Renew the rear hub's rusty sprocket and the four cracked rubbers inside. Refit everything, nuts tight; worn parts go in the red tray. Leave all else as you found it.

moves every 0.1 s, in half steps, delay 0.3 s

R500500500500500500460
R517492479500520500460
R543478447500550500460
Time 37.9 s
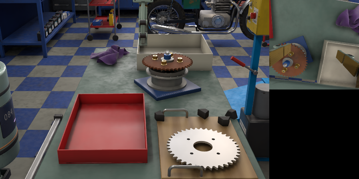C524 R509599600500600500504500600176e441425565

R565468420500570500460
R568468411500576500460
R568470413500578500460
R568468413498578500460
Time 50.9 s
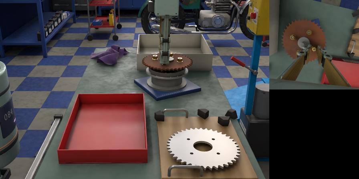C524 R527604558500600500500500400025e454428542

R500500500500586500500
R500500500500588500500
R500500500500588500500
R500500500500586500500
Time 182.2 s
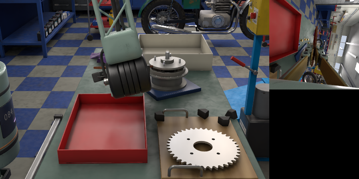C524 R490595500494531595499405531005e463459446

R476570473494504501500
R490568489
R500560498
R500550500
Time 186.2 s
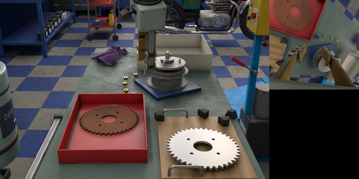C524 R512596531499595532473469591066e444421512

R553482597485490496500
R551486600483490494500
R548494594477486495500
R545504586469482496500
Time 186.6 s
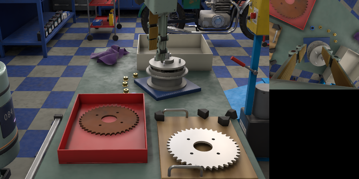C524 R522592551499598521468480592066e445421528

R536506565473484496500
R517506534485492496500
hold
hold
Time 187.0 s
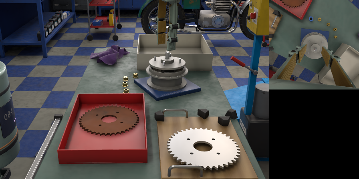C524 R531591567499600503458496591066e448424541

R500500498
hold
hold
hold
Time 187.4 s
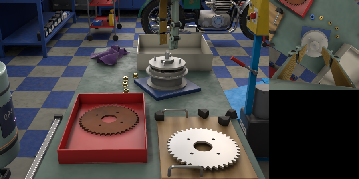C524 R532592569500600499457501590066e449426547

R498500498
hold
hold
hold
R498530502
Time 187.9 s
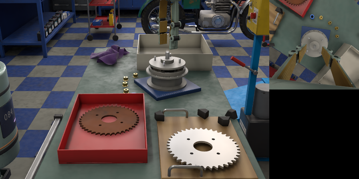C524 R532592569500600500457500590066e449426546

R498558502
R500570502500498500500
R500554502
R498536500
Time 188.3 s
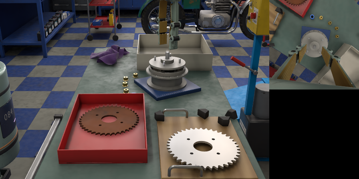C524 R531593569500600500457500590066e450426546

R500530500
R498516500
R500506500
hold
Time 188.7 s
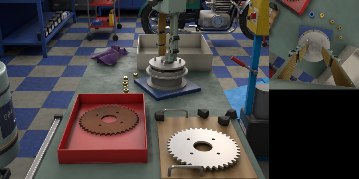C524 R531606569500600500456500590066e457432549

R500500500500500500476
hold
hold
hold
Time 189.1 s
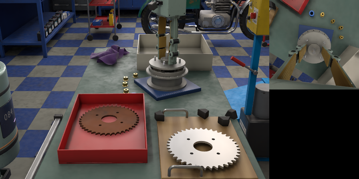C524 R531607569500600500456500590066e458432549

hold
hold
hold
hold
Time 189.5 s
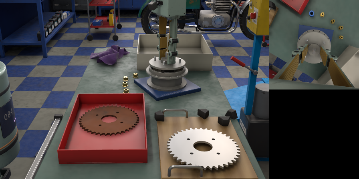C524 R531607569500600500456500590051e458432549

hold
hold
R502500502
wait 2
R500480502
R500458502
R500440502
R500438502
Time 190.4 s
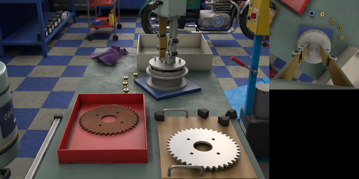C524 R531607569500600500456500590051e457432549

R500440502
R502440502
R500440502
R496442499
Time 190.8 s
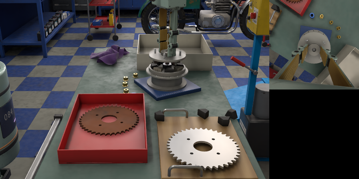C524 R531598569500600499456500590051e453428548

R475450498
R451464495
R422494495500502500500
R404518492
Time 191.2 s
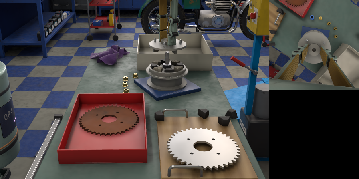C524 R531585569500600500456500590051e444422545

R398536491
R398540491
R400546491
R404550492
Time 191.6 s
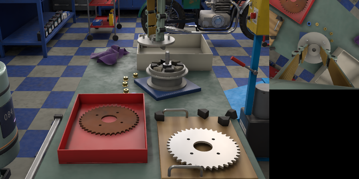C524 R514586568502600500457501590051e433416544

R406554492
R410556491
R412560491
R414564493
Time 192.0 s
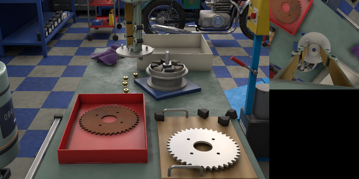C524 R494597566502600500457501590051e430414546

R416566492
R422570493499498504500
R445572494
R471570498
